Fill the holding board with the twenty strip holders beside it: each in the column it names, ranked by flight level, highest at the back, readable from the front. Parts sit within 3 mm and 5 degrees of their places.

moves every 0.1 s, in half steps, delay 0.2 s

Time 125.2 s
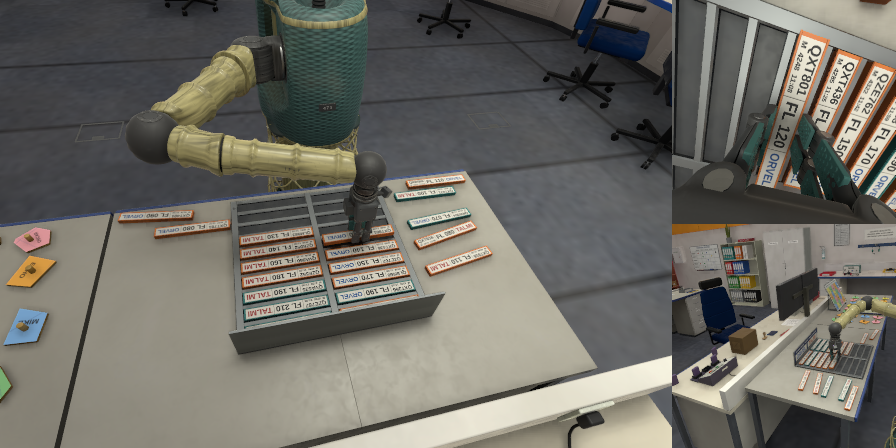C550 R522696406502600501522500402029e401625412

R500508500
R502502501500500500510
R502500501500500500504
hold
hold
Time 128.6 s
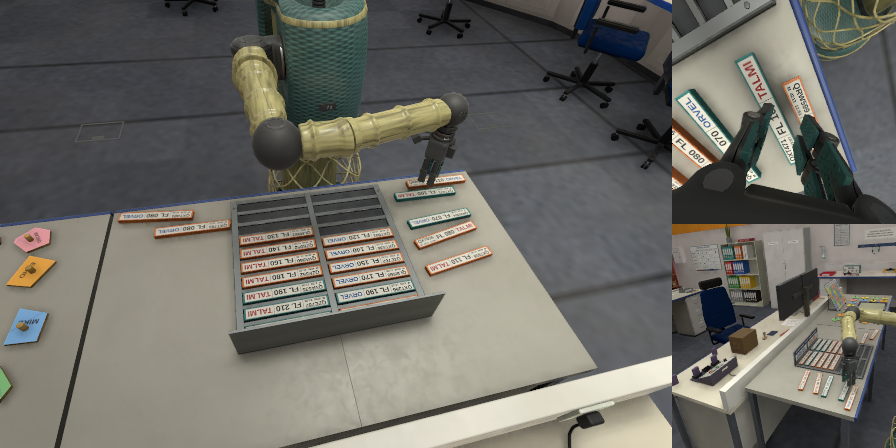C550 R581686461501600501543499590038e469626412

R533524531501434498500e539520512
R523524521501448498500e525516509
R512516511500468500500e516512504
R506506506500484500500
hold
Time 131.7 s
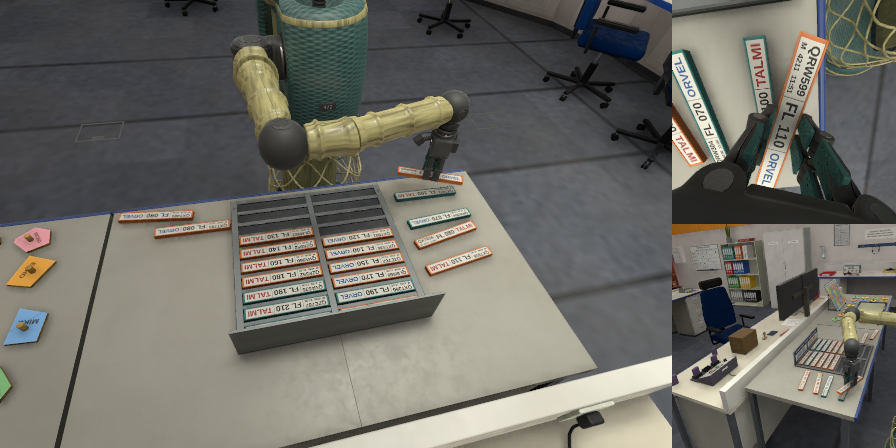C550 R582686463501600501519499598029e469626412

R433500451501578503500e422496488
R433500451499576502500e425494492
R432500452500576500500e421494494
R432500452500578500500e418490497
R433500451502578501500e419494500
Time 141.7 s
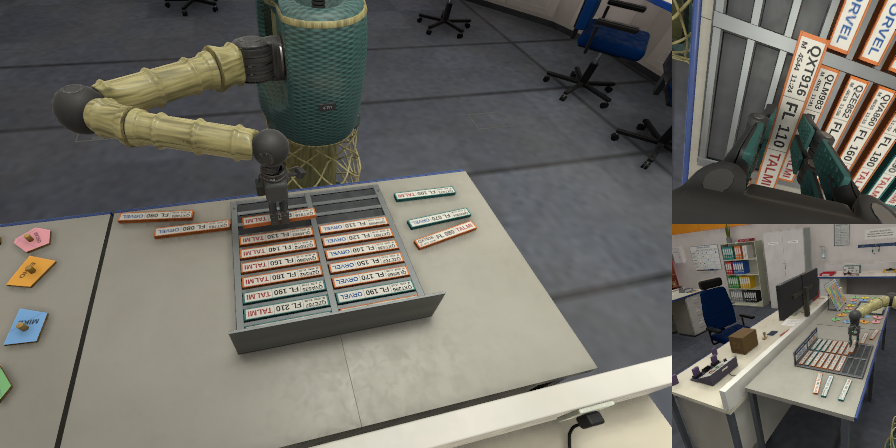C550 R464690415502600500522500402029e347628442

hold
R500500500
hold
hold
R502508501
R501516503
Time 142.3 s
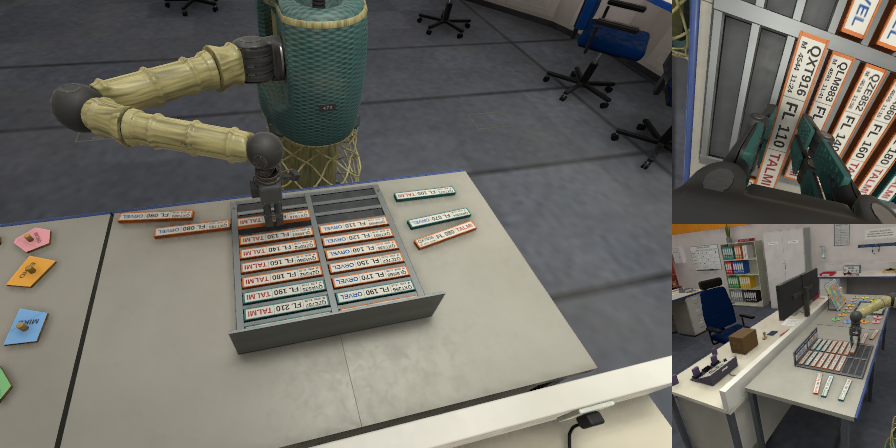C550 R461692416501600501521500402029e344629445

R502522501
R500524500
R500520500499500497500
R502514501
R502508501500500500500
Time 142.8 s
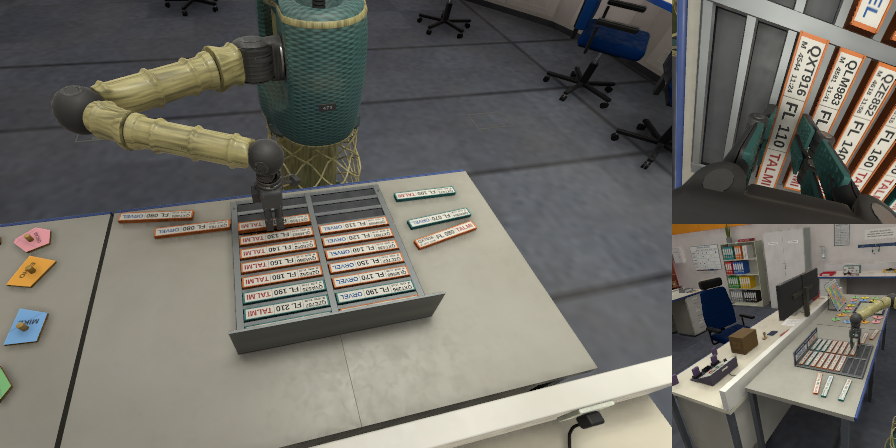C550 R461697416501600501522501402029e344631445

R502504501499500502510
R500502500500500500504
Re496510503
R500500500
hold
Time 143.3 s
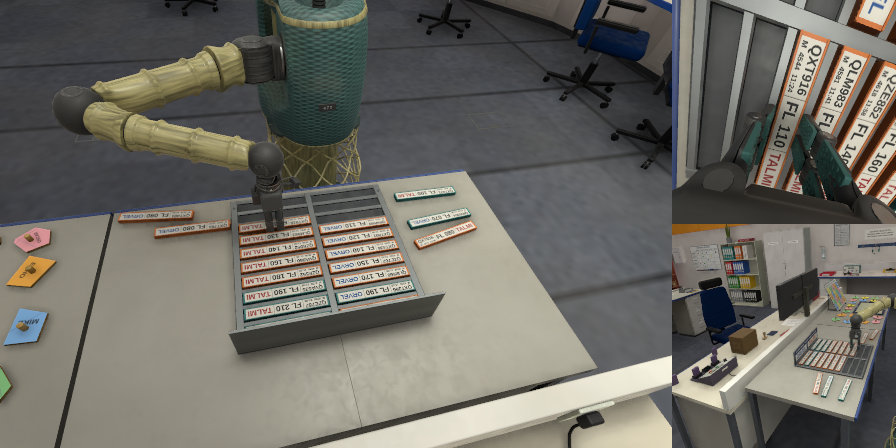C550 R461699416502600501521500402034e344631445

hold
hold
hold
R502490501
R500480500
R492462502
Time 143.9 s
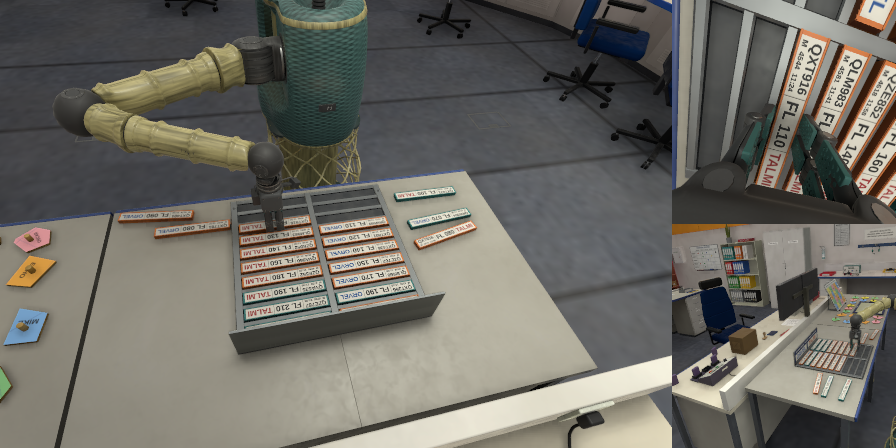C550 R461699416502600501521500402034e344633445

R478450502
R452454504500502500500
R426468508500502500507e445502564
R400482508500504500500e429516587
R382494509e420520607
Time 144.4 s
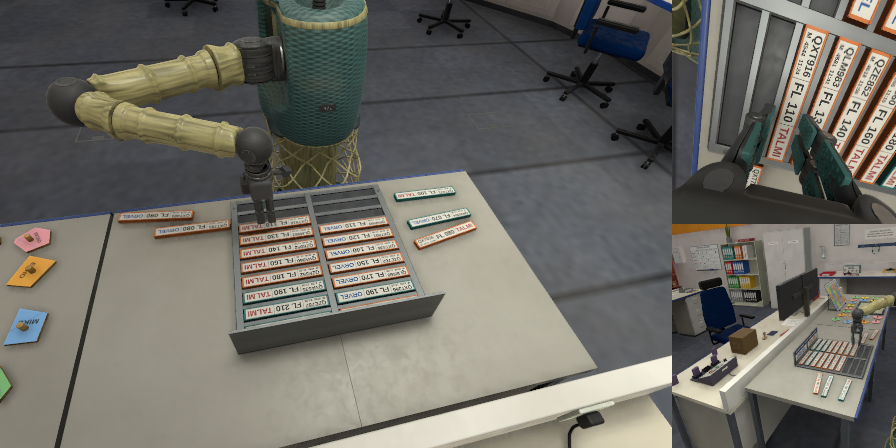C550 R453688416502600500521500402034e339629450

R372498511502504501500e424522616
R369498512501504503500e432526618
R369500512499504502500
R370500510499504502500
R373500509501506503500
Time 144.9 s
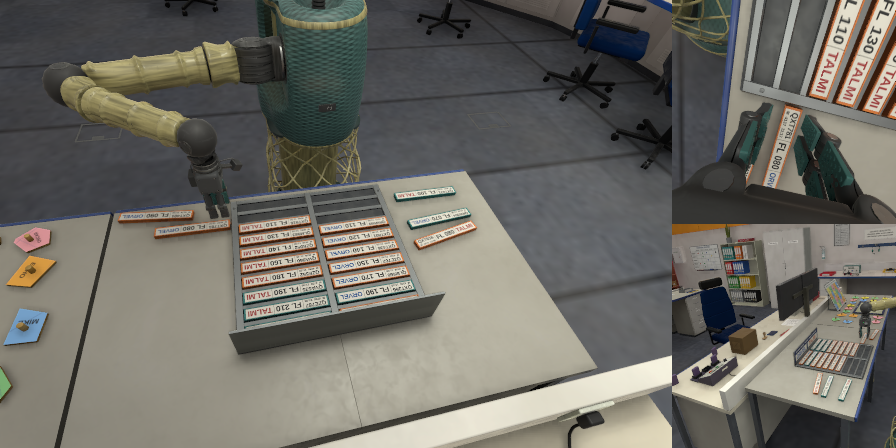C550 R423686418502600500518500402041e318635479

R380500508
R392502508499504502500
R405506508499504502500
R424514507501504503500
R440524502501504503500e493504544
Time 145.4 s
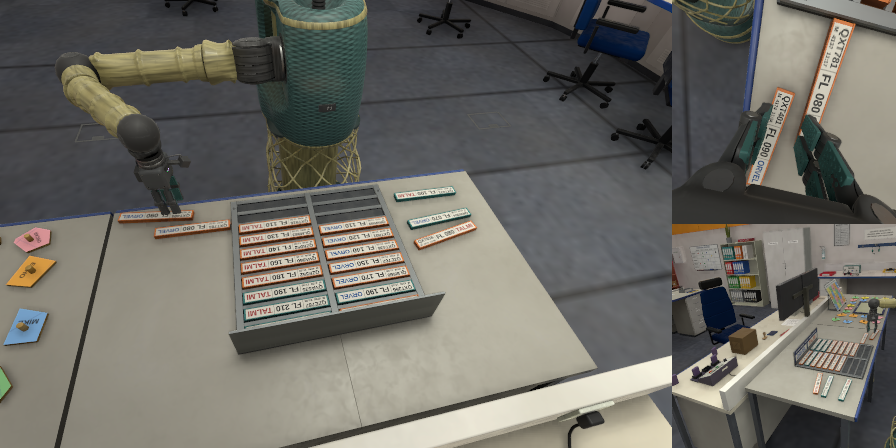C550 R386687421502600499513499401041e308642510

R459524501499504502500e496496529
R474520502e498500521
R487512502500502500500
R496504500
hold
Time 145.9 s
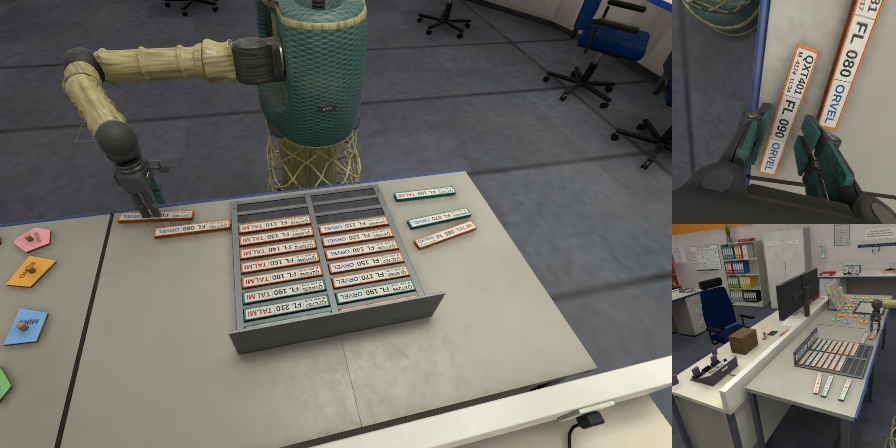C550 R373692422501600500510500401041e306644521

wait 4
R502498501
hold
hold
R503508499
R503516499501500503500
R500522500
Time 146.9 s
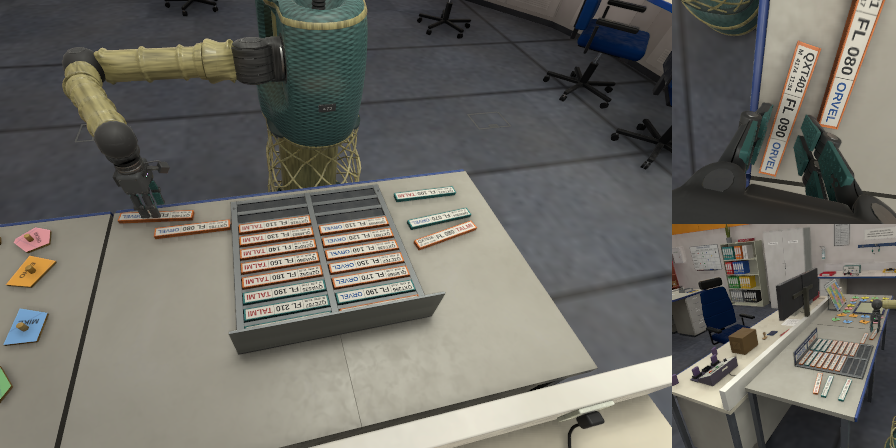C550 R373693422501600500509499400041e306644522

R502524501
R502520501
R500512500
R500506500
R502504501500500500482
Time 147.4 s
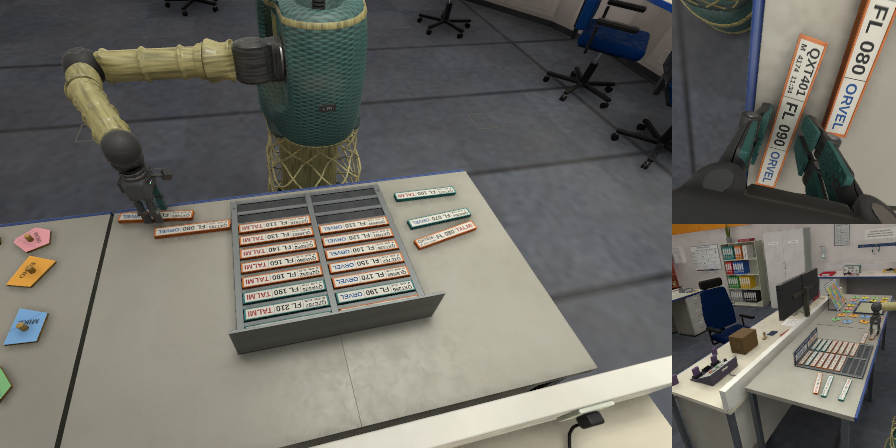C550 R373699422500600500509500400041e306644521

hold
hold
hold
R500498500
R502490501
R504478502500500500490
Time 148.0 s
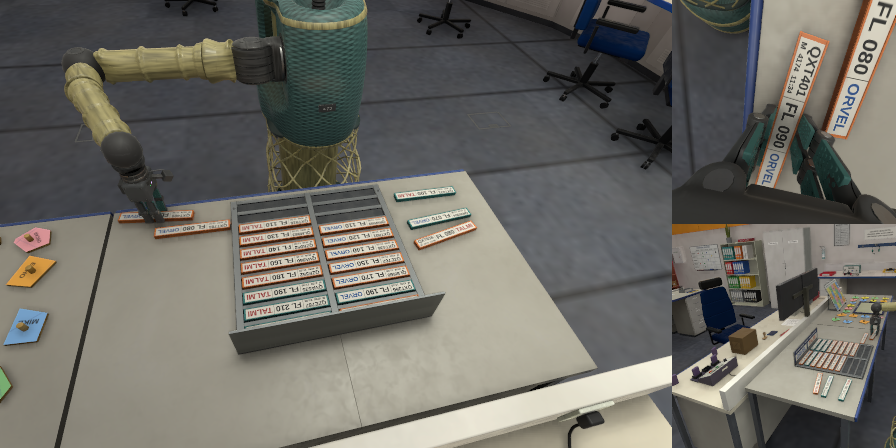C550 R373700422500600500509500400030e306644521

R511458501
R523442499
R549440501
R578452503500498500500
R605470504
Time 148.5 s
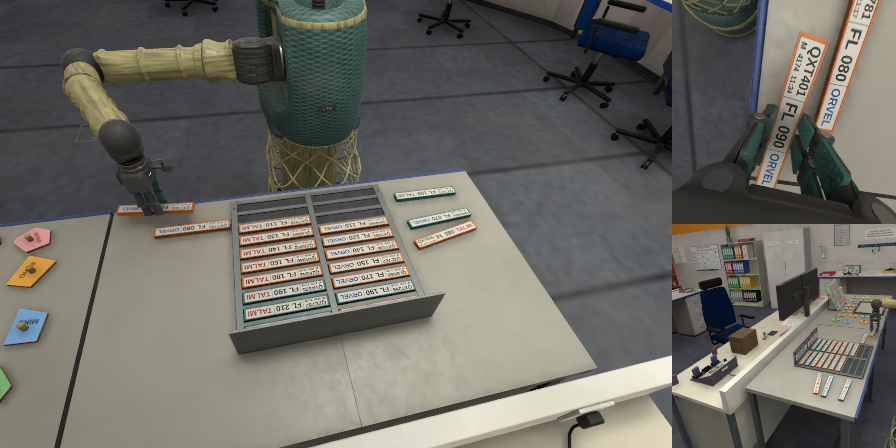C550 R375691422500600500509500400029e306643520

R622488504500496500500
R631496505
R633498505501498498500
R635498506501496498500
R636500505
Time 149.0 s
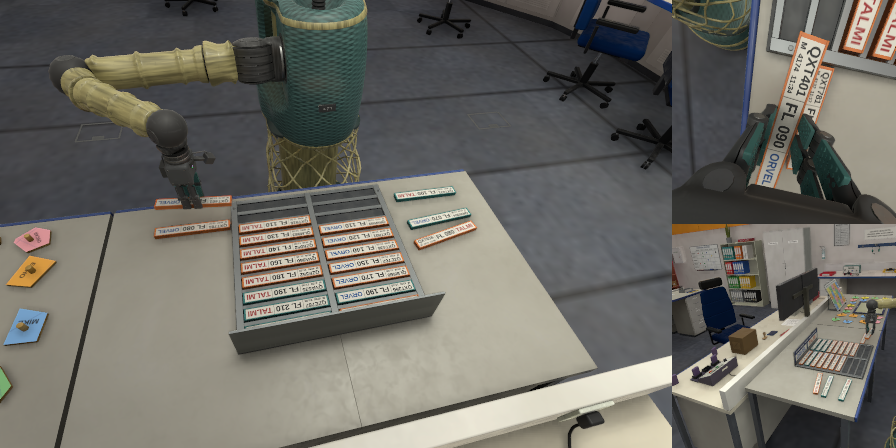C550 R408684423500600500512500401029e311639498

R636500505501498498500e563472377
R636500505501496498500e572476378
R635500506e583478379
R636500505499498497500e595478383
R638500506499496497500e603476387
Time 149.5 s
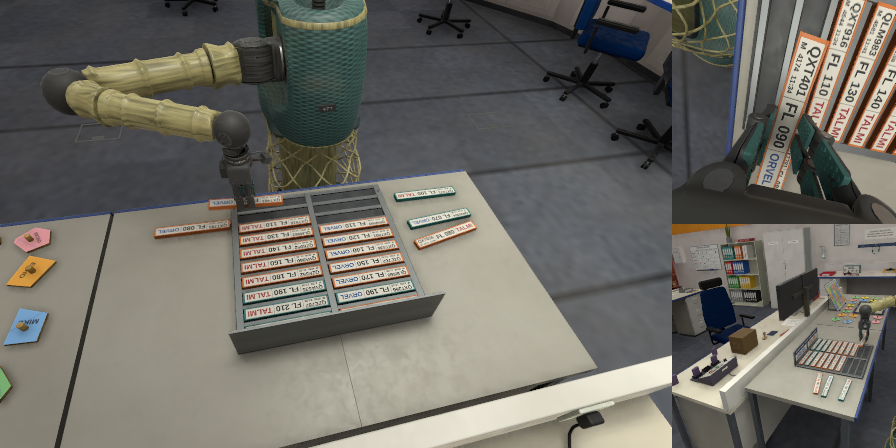C550 R444684425500600501515501401029e327630464

R636500505e611478394
R636500505501498498500e619480400
R636500505501498498500e626482409
R633502505499496497500e627488420
R629506505e623494432
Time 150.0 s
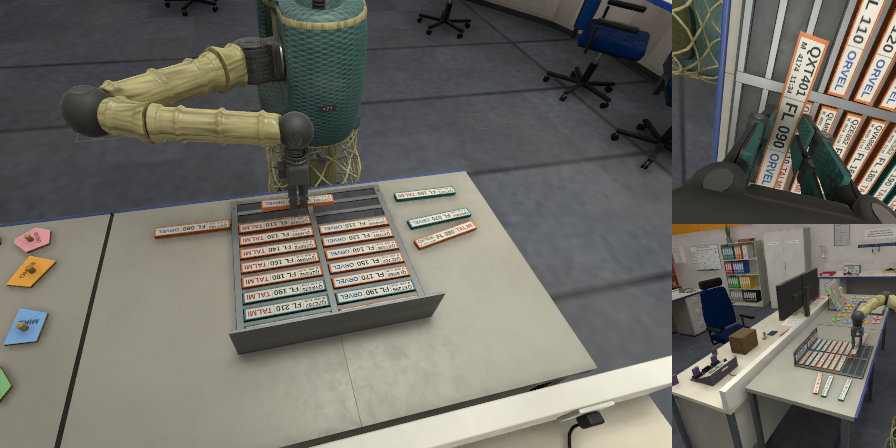C550 R481684427500600501517501402029e358624434

R614514504499498497500e611500446
R597522502499496497500e600510458
R572526500
R550526500
R528518499
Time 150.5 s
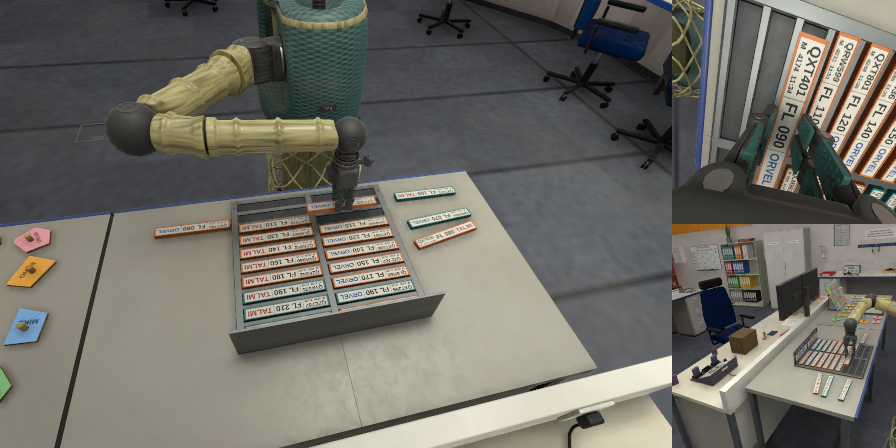C550 R512688428501600501521501402029e390623416

R513508500500498500500
hold
hold
hold
hold
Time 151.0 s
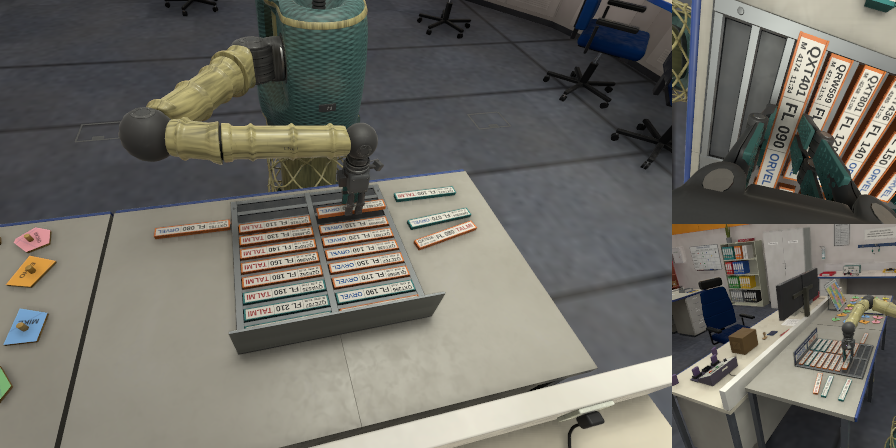C550 R517691429501600501522501402029e398624413

hold
R500500500
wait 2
R499508502
R499518502
R500524500500502500500e501516498
R501526498e504522497
R500522500
R501514503
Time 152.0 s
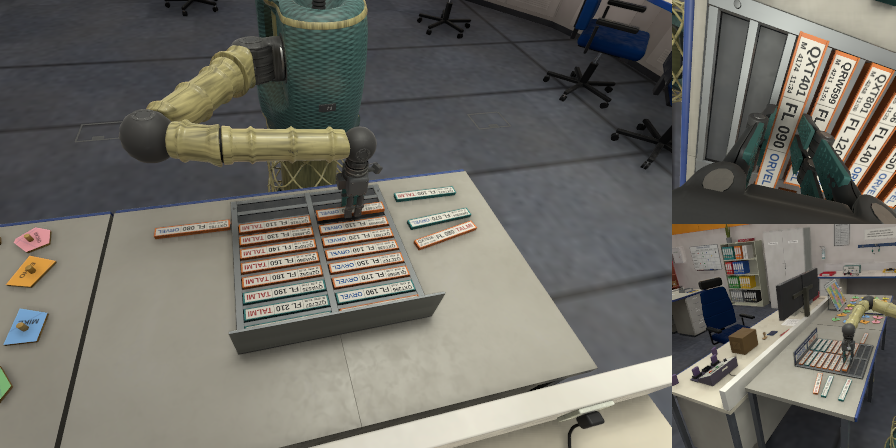C550 R517695429501600501521501402029e398626413

R502506501
R500504500500500500510
R500502500500500500504
hold
hold
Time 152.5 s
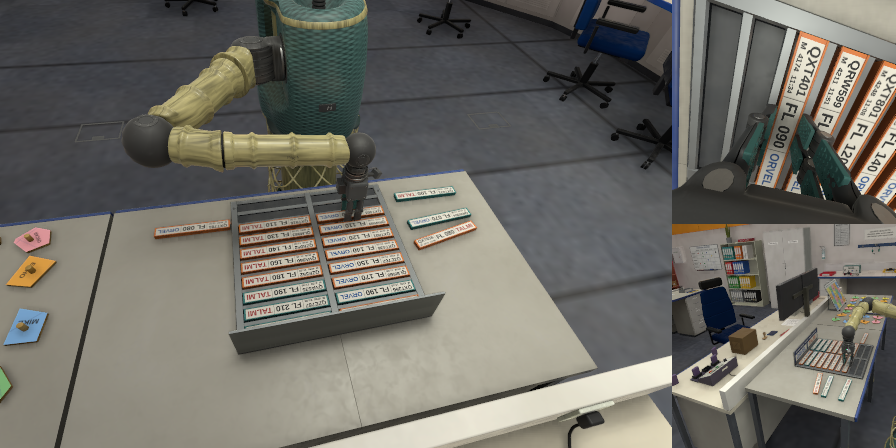C550 R517698429501600501521501402029e398628413

hold
hold
hold
R500492500
R502482501
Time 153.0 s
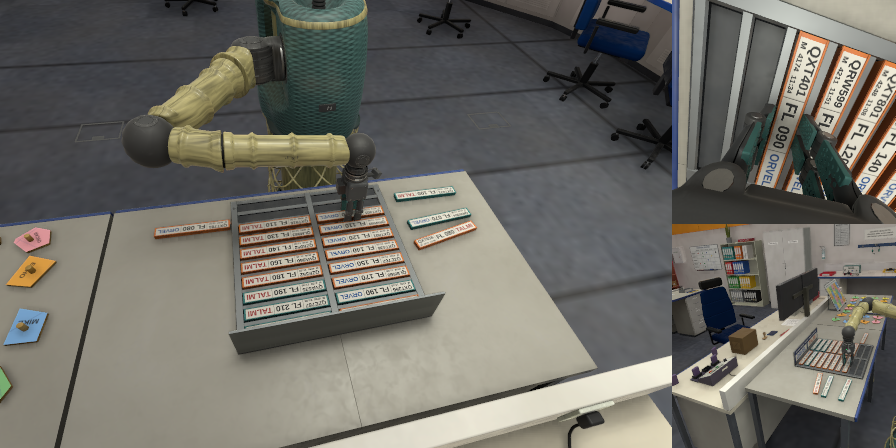C550 R517699429501600501521501402034e398628413

R509464505e507486499
R520452509
R544456519
R568468530500500500508e574476485
R593484538e603492480
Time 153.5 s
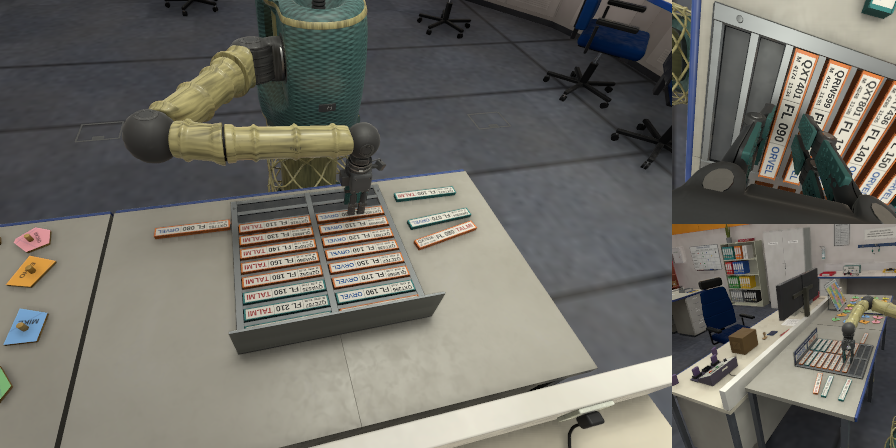C550 R519692429501600501521501402034e400624413

R610496545e621496481
R619500550e632494487
R620500551e633496494
R619500550e629498501
R612504549e625502508
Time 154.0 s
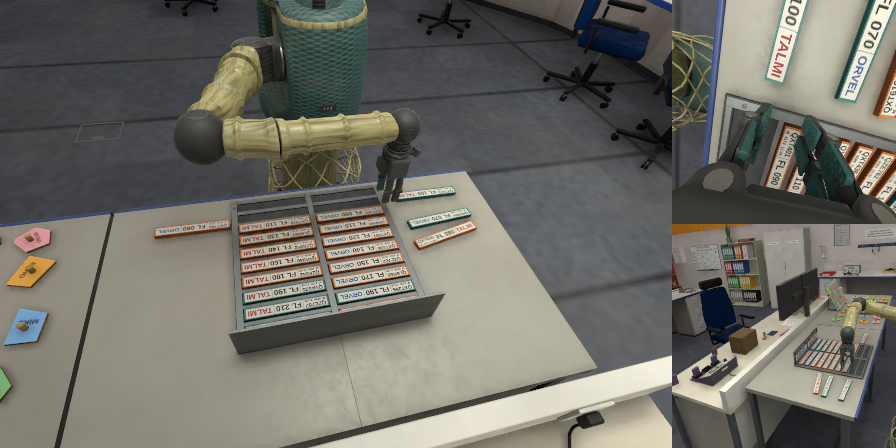C550 R548687442501600501521501402042e428620409

R600512542e610508511
R585520536499502497500e586510512
R561522526e562510511
R542520518e544514507
R525514509
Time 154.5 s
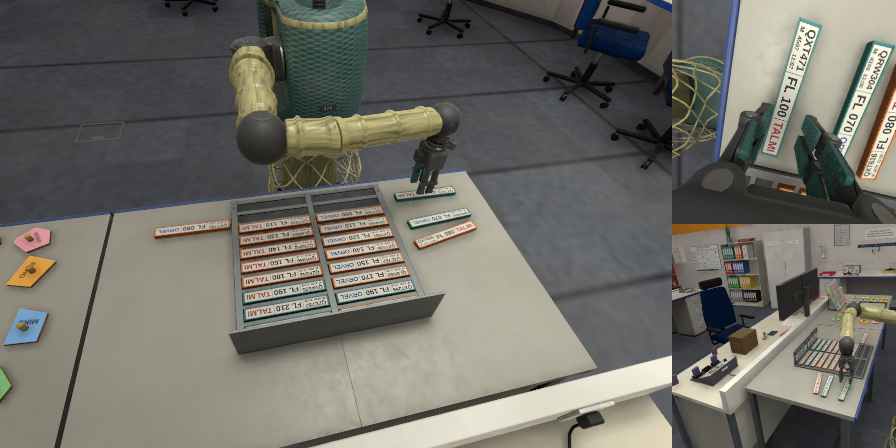C550 R575690454501600501520501402042e461621411

R510510503
R503502499
R500500500500500500500
hold
hold
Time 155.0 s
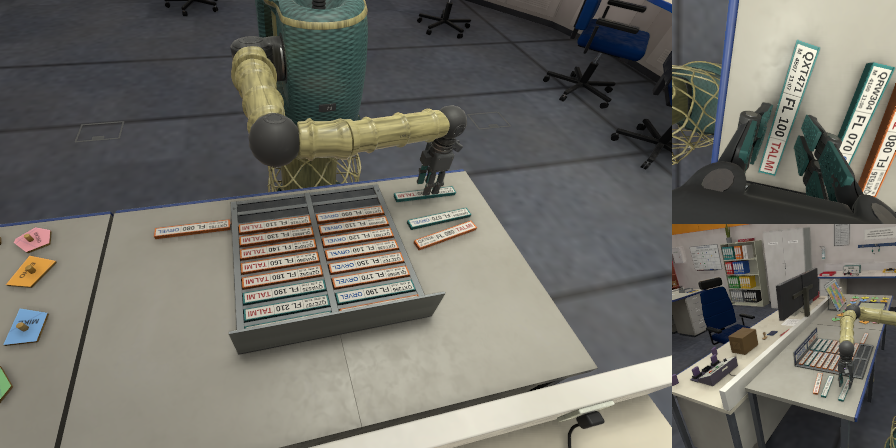C550 R580693455501600501520501402042e467623412

R500508500
R500516500
R500524500
R499526502e501518498
R499520502
